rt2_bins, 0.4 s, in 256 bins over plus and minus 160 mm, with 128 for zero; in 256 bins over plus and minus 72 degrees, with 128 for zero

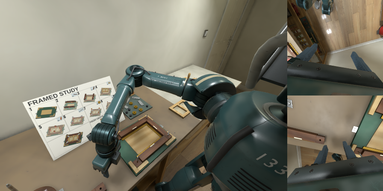R 443 -144 887, -1 1 -100, -53 -85 0, 49. L 349 290 1057, 0 0 -100, 0 100 0, 110. Base. Camera 398 130 1432, -20 -79 -57, -98 20 6

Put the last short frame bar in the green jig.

0 185 167 125 127 128 186 135 128 128 128 128 128 128 0 128 128 128
